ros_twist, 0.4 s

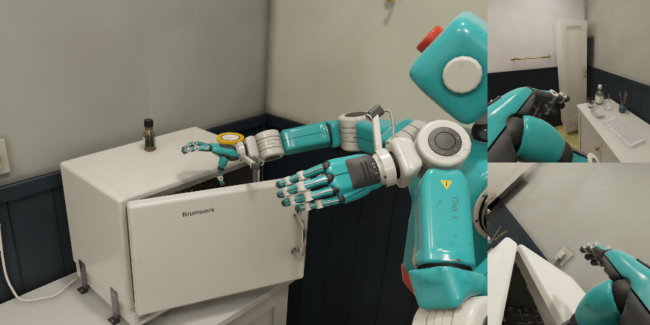R 386 -394 1167, 70 6 -71, 71 -16 69, 63, tips 10 -25 70, 14 87 70, 2 87 71, -8 88 69, -20 83 55. L 340 72 1345, 60 -59 -54, -79 -56 -26, 63, tips 10 8 81, 14 -69 82, 3 -70 83, -8 -70 80, -19 -69 68. Camera 542 565 1593, -23 -89 -39, -97 25 2

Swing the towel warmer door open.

right_twist: {linear: {x: -0.017, y: 0.061, z: -0.045}, angular: {x: -0.01, y: 0.06, z: 0.10}}
right_gripper: {position: 0.063}
right_thumb: {thumb_x: 0.000, thumb_y: 0.000, thumb_z: 0.000}
right_index: {index_x: 0.000, index_y: 0.000, index_z: 0.000}
right_middle: {middle_x: 0.000, middle_y: 0.000, middle_z: 0.000}
right_ring: {ring_x: 0.000, ring_y: 0.000, ring_z: 0.000}
right_little: {little_x: 0.000, little_y: 0.000, little_z: 0.000}
left_twist: {linear: {x: 0.000, y: 0.000, z: 0.000}, angular: {x: 0.00, y: 0.00, z: 0.00}}
left_gripper: {position: 0.063}
left_thumb: {thumb_x: 0.000, thumb_y: 0.000, thumb_z: 0.000}
left_index: {index_x: 0.000, index_y: 0.000, index_z: 0.000}
left_middle: {middle_x: 0.000, middle_y: 0.000, middle_z: 0.000}
left_ring: {ring_x: 0.000, ring_y: 0.000, ring_z: 0.000}
left_little: {little_x: 0.000, little_y: 0.000, little_z: 0.000}
